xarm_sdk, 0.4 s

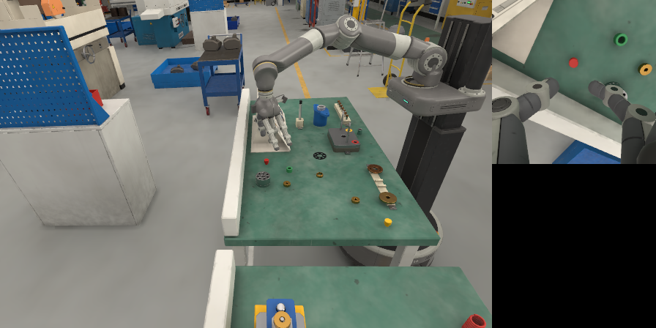R 778 117 1001, -1 -1 -100, -36 93 0, 40, tips 0 -33 175, 30 125 157, 0 30 178, -30 125 157. Base. Camera 944 1156 1587, -5 -82 -57, -99 11 -6
arm.set_servo_cartesian([778.3, 116.6, 1000.6, -179.9, -0.7, -158.7])
arm.set_gripper_position(221)
arm.move_thumb(0.0, -32.7, 175.4)
arm.move_index(30.3, 124.6, 156.9)
arm.move_middle(0.0, 30.3, 178.1)
arm.move_ring(-30.3, 124.7, 156.8)
base.move(0.0, 0.0, 0.0)

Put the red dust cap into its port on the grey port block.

arm.set_servo_cartesian([779.0, 116.8, 923.2, -180.2, 0.0, -158.7])
arm.set_gripper_position(224)
arm.move_thumb(0.0, -32.7, 175.3)
arm.move_index(30.3, 124.3, 157.1)
arm.move_middle(0.0, 30.6, 177.8)
arm.move_ring(-30.3, 124.8, 156.7)
base.move(-0.2, 0.0, 0.0)
